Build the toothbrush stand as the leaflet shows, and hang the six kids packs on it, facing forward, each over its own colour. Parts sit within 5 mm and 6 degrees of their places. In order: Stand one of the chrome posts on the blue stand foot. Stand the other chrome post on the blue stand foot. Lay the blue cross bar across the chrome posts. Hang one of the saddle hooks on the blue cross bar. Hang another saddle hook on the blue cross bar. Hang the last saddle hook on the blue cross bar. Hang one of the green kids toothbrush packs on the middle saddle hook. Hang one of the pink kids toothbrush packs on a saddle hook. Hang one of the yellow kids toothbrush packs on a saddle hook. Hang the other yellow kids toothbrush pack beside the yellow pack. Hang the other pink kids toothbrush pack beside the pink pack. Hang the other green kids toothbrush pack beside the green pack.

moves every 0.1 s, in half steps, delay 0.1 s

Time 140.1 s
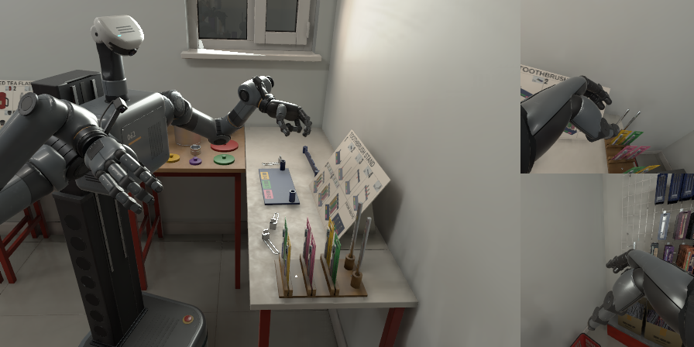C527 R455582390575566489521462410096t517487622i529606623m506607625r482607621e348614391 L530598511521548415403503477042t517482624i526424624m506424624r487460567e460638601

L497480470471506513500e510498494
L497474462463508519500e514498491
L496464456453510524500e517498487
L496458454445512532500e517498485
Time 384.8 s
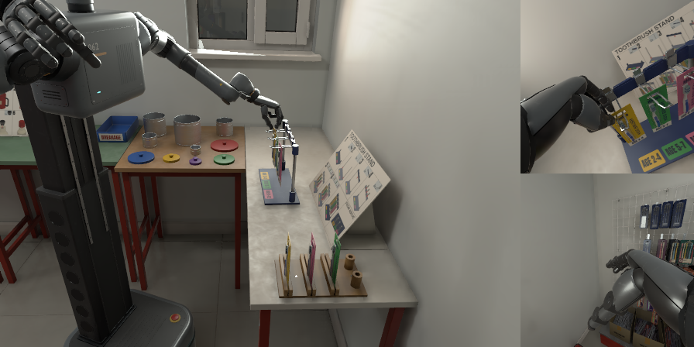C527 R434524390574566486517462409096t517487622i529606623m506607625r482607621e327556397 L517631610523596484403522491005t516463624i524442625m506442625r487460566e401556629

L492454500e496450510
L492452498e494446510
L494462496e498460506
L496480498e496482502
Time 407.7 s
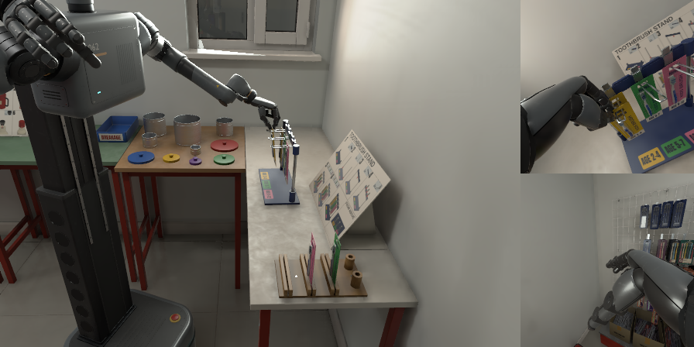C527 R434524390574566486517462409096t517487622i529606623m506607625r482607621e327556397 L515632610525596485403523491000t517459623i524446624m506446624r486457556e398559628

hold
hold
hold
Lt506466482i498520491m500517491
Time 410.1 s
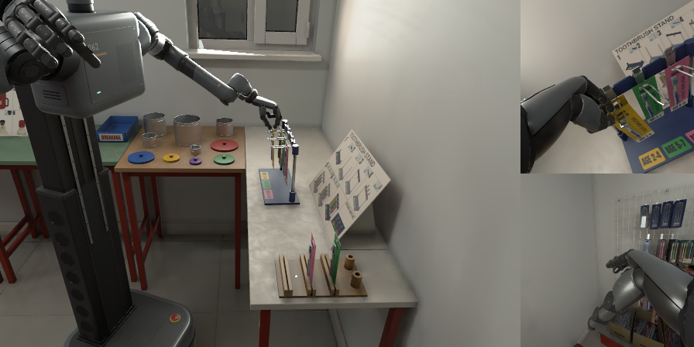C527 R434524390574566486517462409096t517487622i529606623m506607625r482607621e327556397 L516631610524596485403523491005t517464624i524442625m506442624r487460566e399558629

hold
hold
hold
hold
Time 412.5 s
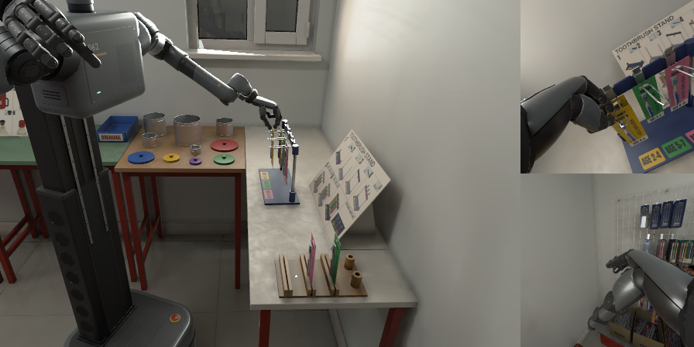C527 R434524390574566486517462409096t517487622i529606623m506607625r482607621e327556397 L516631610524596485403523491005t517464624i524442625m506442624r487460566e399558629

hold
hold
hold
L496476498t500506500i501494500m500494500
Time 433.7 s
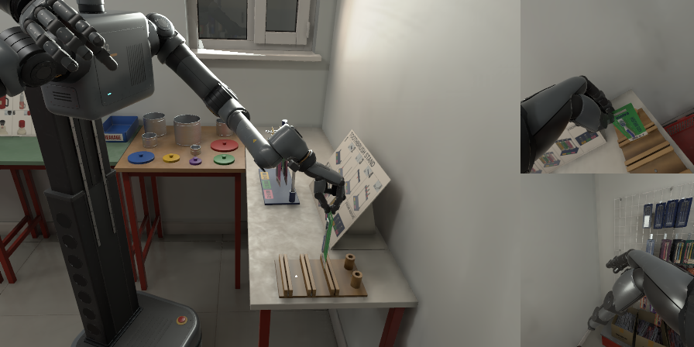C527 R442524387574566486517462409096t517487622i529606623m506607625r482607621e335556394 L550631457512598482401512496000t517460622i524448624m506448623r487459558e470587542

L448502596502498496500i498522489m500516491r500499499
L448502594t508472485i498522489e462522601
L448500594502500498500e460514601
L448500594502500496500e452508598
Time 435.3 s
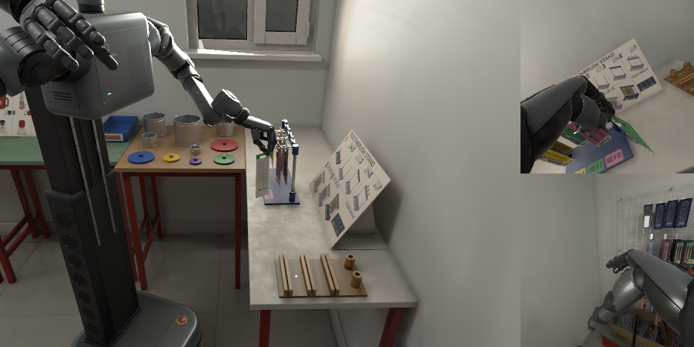C527 R442524388574566486517462409096t517487622i529606623m506607625r482607621e335556394 L508628542525595484403524492000t514456621i524450625m506450623r486457557e420573620

L472498601500498496500
L474500603500498496500
L480502599502498496500t511470483e420460503
L488502594502498496500e436474496
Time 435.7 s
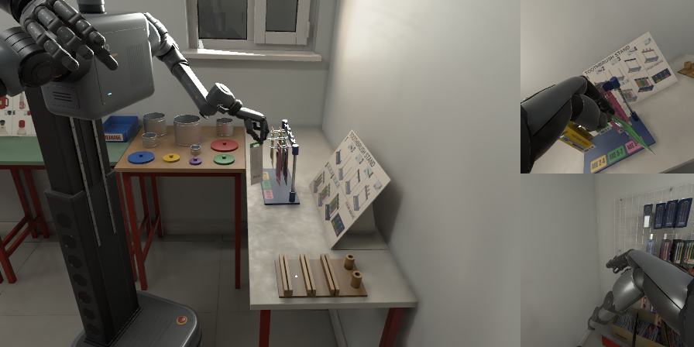C527 R442524387574566486517462409096t517487622i529606623m506607625r482607621e335556394 L502628564528595484404527492000t514456621i524450625m506450623r486457557e402558626

L501506586e454486494
L511508574500498498500e472496495
L518508557e492502498
L519508539
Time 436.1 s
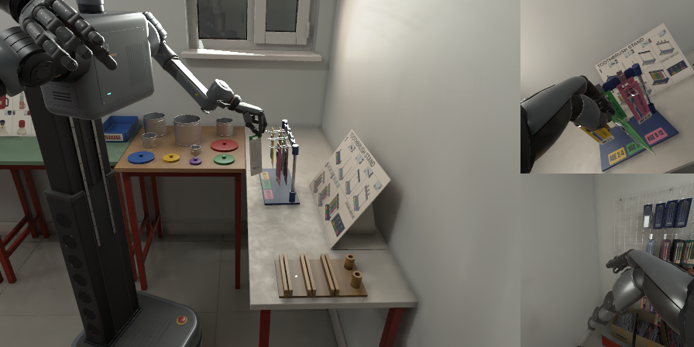C527 R442524387574566486517462409096t517487622i529606623m506607625r482607621e335556394 L502629583530594485405529492000t514456621i524450625m506450623r486457557e392554625

L513504519
hold
L500500500t512470483i498524487
hold
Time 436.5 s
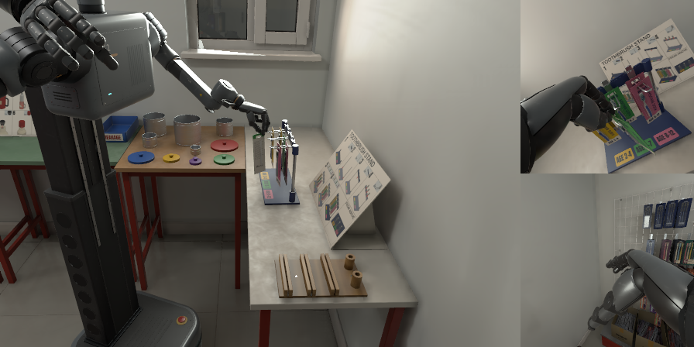C527 R442524388574566486517462409096t517487622i529606623m506607625r482607621e335556394 L505630589530594485405529491000t514456621i524450625m506450623r486457557e393554625

hold
L504500500500500506500
L508500500499500514500
L512500500499498522500
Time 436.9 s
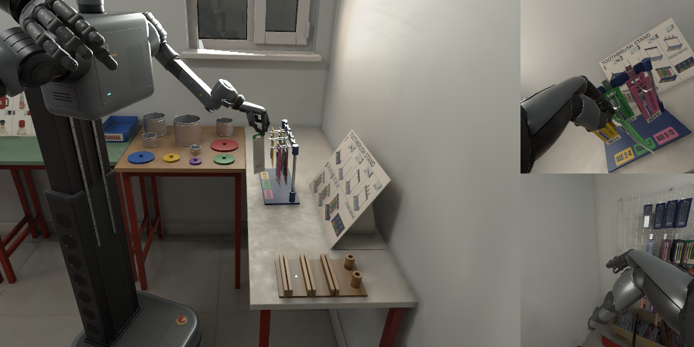C527 R442524387574566486517462409096t517487622i529606623m506607625r482607621e335556394 L505630589529595485404528491000t514457621i524450625m506450623r486457557e395553626

L514500501499496526500
L514500501499496528500
L512500500499498526500e578428497
L512500498499498520500e560452492
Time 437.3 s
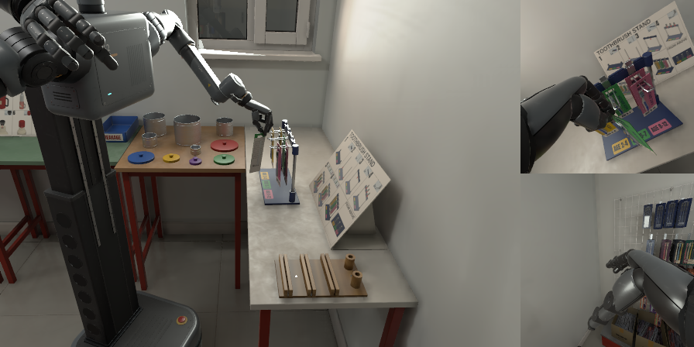C527 R442524388574566486517462409096t517487622i529606623m506607625r482607621e335556394 L507630589511598484401509489000t514457621i524450625m506451623r486457557e412536629

L512500500499498514500e544468492
L516502501500500510500t513470483i498525486e534484493
L520504503
L522504503
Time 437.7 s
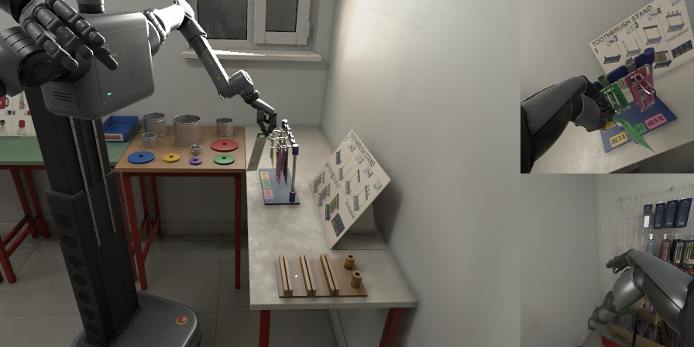C527 R442524387574566486517462409096t517487622i529606623m506607625r482607621e335556394 L509631589499599483401497489000t514457622i524450625m506451623r486457557e423528627

L520504503
L512502500e510504498
Le498504502
hold
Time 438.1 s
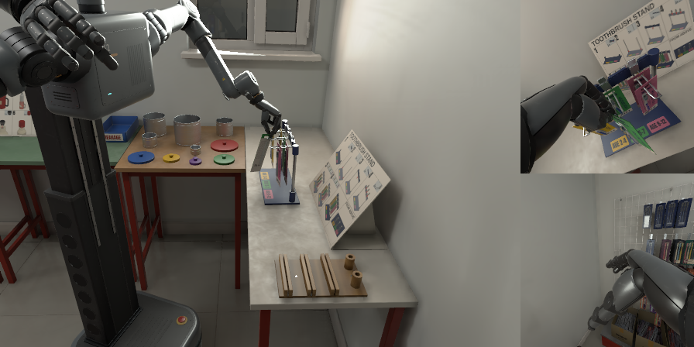C527 R442524387574566486517462409096t517487622i529606623m506607625r482607621e335556394 L513632589498599483401496489000t515457622i524450625m506451623r486457557e426529627

hold
L512498500500498506500e522488493
L526498501498496512500e547474484
L530498501498496512500e551470480
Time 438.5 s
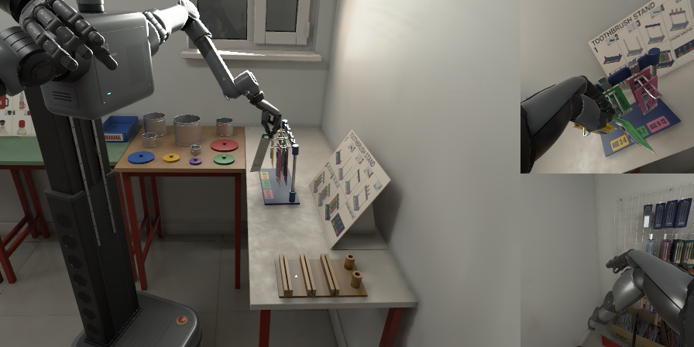C527 R442524388574566486517462409096t517487622i529606623m506607625r482607621e335556394 L514632589497599483401495488000t515457622i524450625m506451623r486457557e428528626

L524498501500496510500e541472482
L514496503e525482487
hold
hold
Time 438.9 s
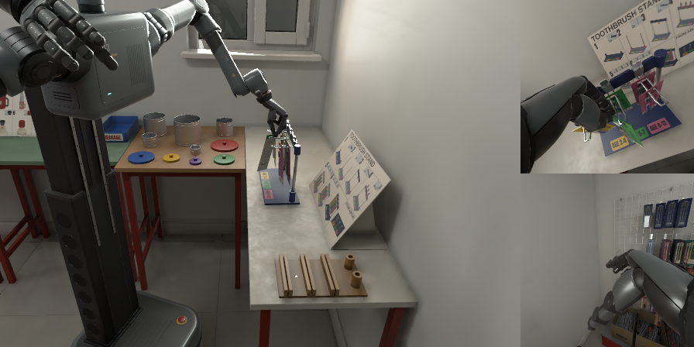C527 R442524387574566486517462409096t517487622i529606623m506607625r482607621e335556394 L518632589490598482402488486000t514457622i524450624m506451623r486457557e436523623

Lt514469483
hold
hold
hold
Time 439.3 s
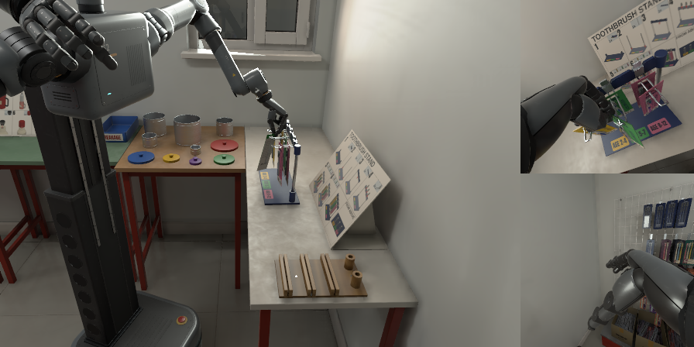C527 R442524388574566486517462409096t517487622i529606623m506607625r482607621e335556394 L518631590490598482402488486000t515458622i524450625m506452623r486457557e436523622

hold
hold
hold
hold
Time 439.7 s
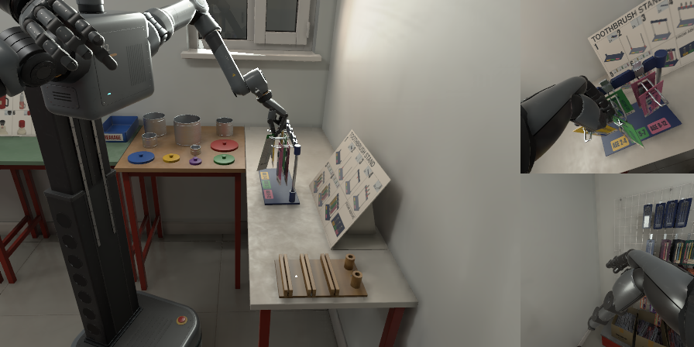C527 R442524387574566486517462409096t517487622i529606623m506607625r482607621e335556394 L518631589490598482402488486000t515458622i524450625m506452623r486457557e436523622

L496502498500502498500
L492502498500506496500
hold
hold
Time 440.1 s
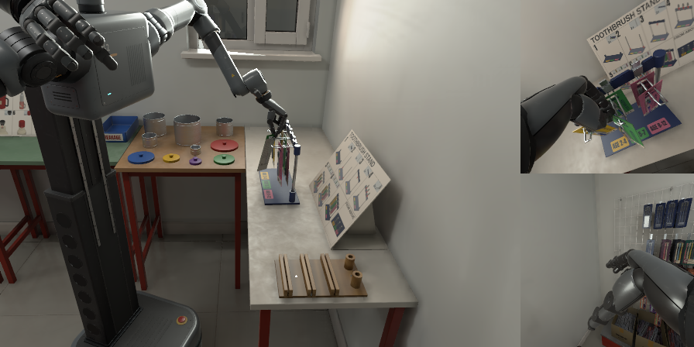C527 R442524387574566486517462409096t517487622i529606623m506607625r482607621e335556394 L517632589492598482401489488000t515458622i524449625m506452623r486457557e434524624

hold
hold
hold
Lt509481492i499516493m500508495
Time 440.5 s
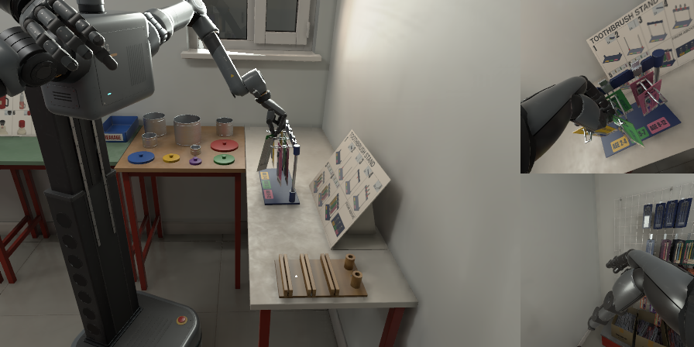C527 R442524387574566486517462409096t517487622i529606623m506607625r482607621e335556394 L517632589492598482401490489000t515458622i524449625m506452623r486457557e434525624

Lt502497499i500503499m500502499
Lt500501500i500499500m500499500
Lt500501500i500499500m500499500
Lt500501500i500498500m500498500
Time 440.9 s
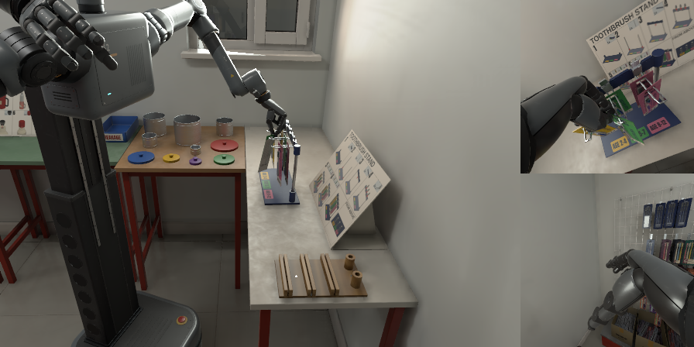C527 R442524387574566486517462409096t517487622i529606623m506607625r482607621e335556394 L517632589492598482401490489000t515459622i524447625m506450623r486457557e434524624

Lt500502499i500498499m500498499
Lt500503500m500498500
Lt500503500i500499499m500498500
hold
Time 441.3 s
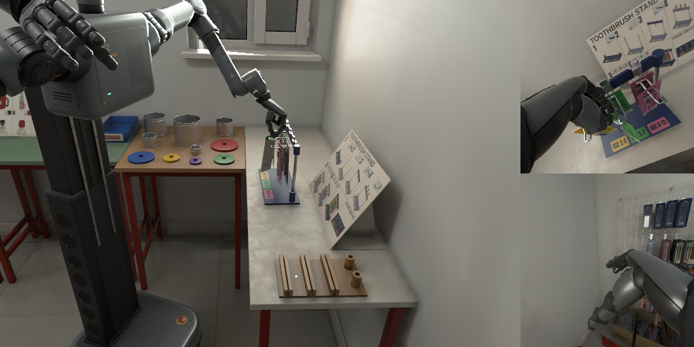C527 R442524387574566486517462409096t517487622i529606623m506607625r482607621e335556394 L517632589492598482401490489000t515461622i524445625m506448623r486457557e434524624

hold
hold
Lt500499500
hold
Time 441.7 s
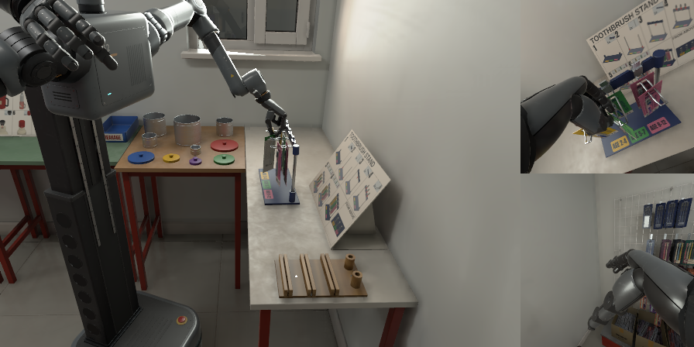C527 R442524387574566486517462409096t517487622i529606623m506607625r482607621e335556394 L517632589492598482401490489001t514463622i524444624m506447623r486457557e434524624

hold
hold
hold
Lt501499500
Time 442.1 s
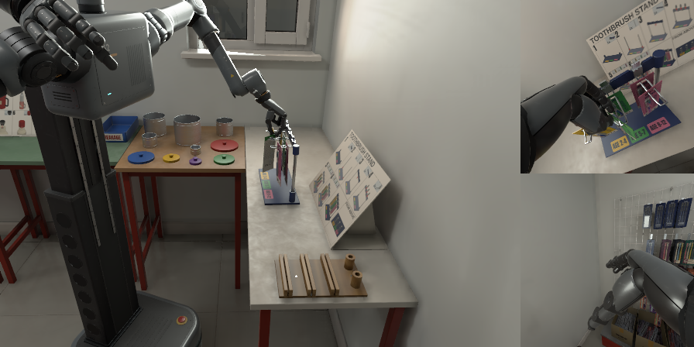C527 R442524387574566486517462409096t517487622i529606623m506607625r482607621e335556394 L517632589492598482401490489001t514463622i524444624m506447623r486457557e434524624

hold
hold
hold
Li500501500
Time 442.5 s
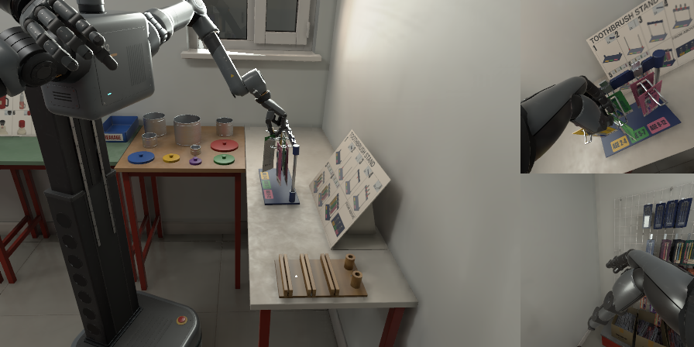C527 R442524387574566486517462409096t517487622i529606623m506607625r482607621e335556394 L517632589492598482401490489001t515463622i524444624m506447623r486457557e434524624

hold
L498502498t500499499
Li500501500
L498502498
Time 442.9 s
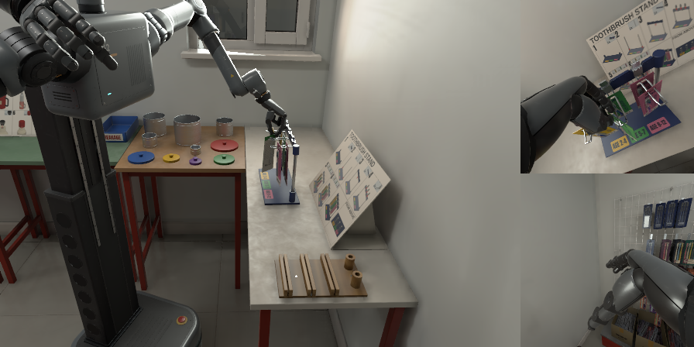C527 R442524387574566486517462409096t517487622i529606623m506607625r482607621e335556394 L517632589492598482401490489000t515462622i524444625m506447623r486457557e434525624

hold
hold
hold
Lt501500500
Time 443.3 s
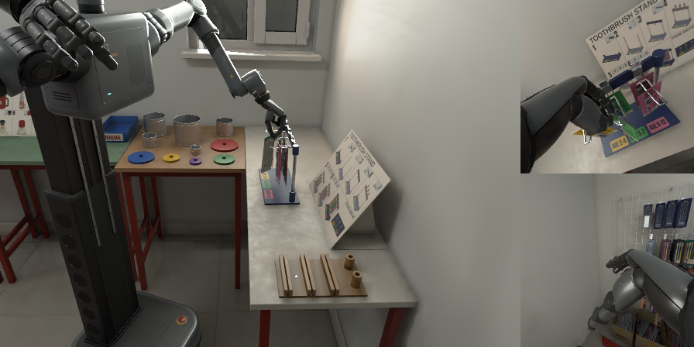C527 R442524387574566486517462409096t517487622i529606623m506607625r482607621e335556394 L517632589492598482401490489000t515462622i524445625m506447623r486457557e434525624

Lt502505502m500502501r500502510
Lt503494499i500505498m500502499r500502509
Lt504479492i499512495m500508495r500501505
Lt505469485i499517492m500513492r500500497
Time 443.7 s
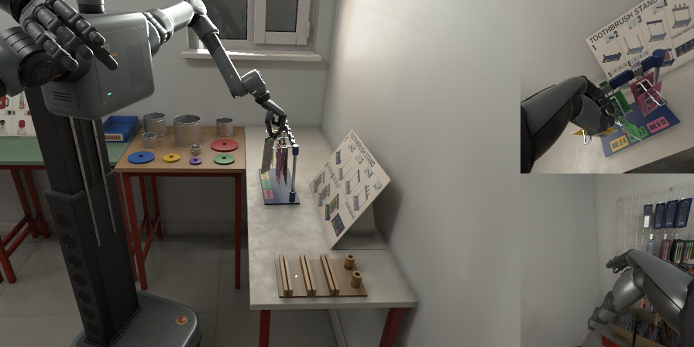C527 R442524387574566486517462409096t517487622i529606623m506607625r482607621e335556394 L517632589492598482401490489000t516464623i524446624m506448623r487460564e434525624

Lt504474487m500510494r500500497
Lt505477488i499517492m500509495r500500497
Lt504481491i499511495m500508496r500500497
Lt500510504i500496502m500495504r500500502
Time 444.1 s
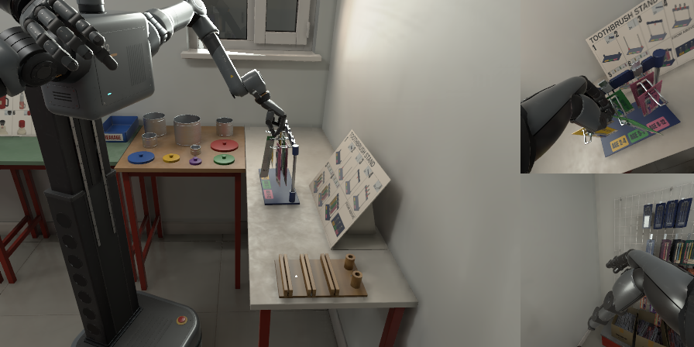C527 R442524387574566486517462409096t517487622i529606623m506607625r482607621e335556394 L517632589492598482401490489000t517455620i524450623m506452621r487460561e434525624

Lt501505503i500498501m500496503r500500506
Lt501498500i500502499m500500501r500500504
Lt501493498i500504498r500500501
Li500505498m500503498r500500498
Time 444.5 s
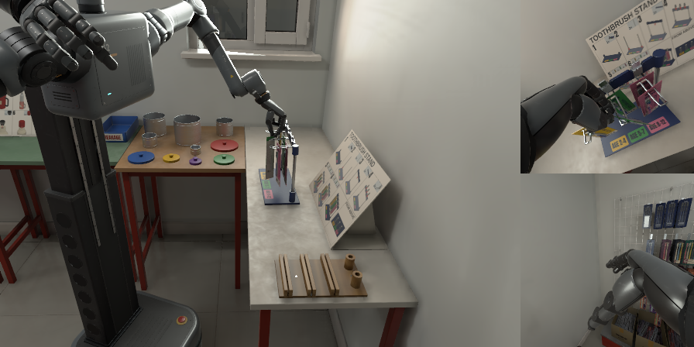C527 R442524387574566486517462409096t517487622i529606623m506607625r482607621e335556394 L517632589492598482401490489000t517459622i524447624m506448624r487460565e434525624

Lt502492497m500503498r500500497
hold
Lt501496499i500502500m500502499r500499498
Lt501499500i500501500m500501500
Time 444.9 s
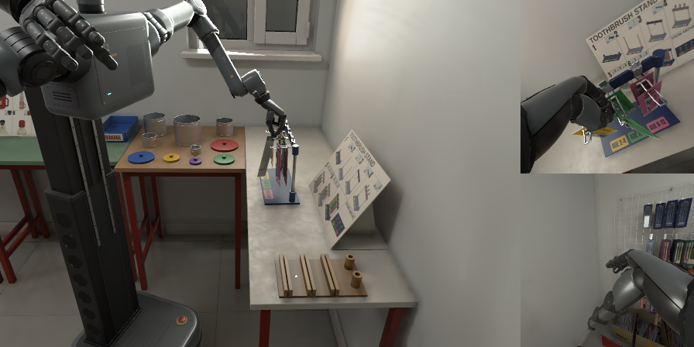C527 R442524387574566486517462409096t517487622i529606623m506607625r482607621e335556394 L517632589492598482401490489000t517457622i524449623m506449623r487460562e434525624

hold
Lr500500501
hold
hold
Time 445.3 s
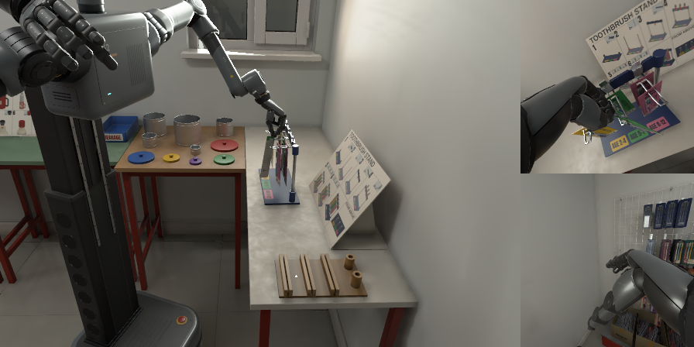C527 R442524387574566486517462409096t517487622i529606623m506607625r482607621e335556394 L517632589492598482401490489000t517457622i524450624m506449624r487459561e434525624

hold
hold
hold
L500498500
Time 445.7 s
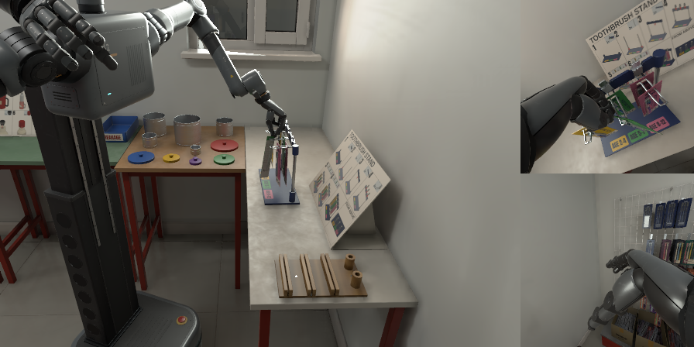C527 R442524387574566486517462409096t517487622i529606623m506607625r482607621e335556394 L517632589492598482401490489000t517458622i524450624m506449624r487459562e434525624

L500496500
L500496500
L500496500t500496499i500502499m500502499
L500494500t501495499r500500499e492504504
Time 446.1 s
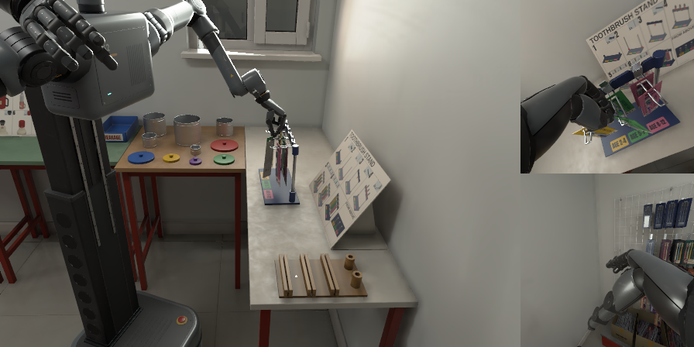C527 R442524387574566486517462409096t517487622i529606623m506607625r482607621e335556394 L517632589492598482401490489000t517458622i524449624m506449624r487459562e434525624

L500494500t501494498i500503499m500503499e492506504
L498486498t501493497i500504498m500504498r500500499e488504504
L496484498t501492497i500506498e484504505
Lt502491497m500504498
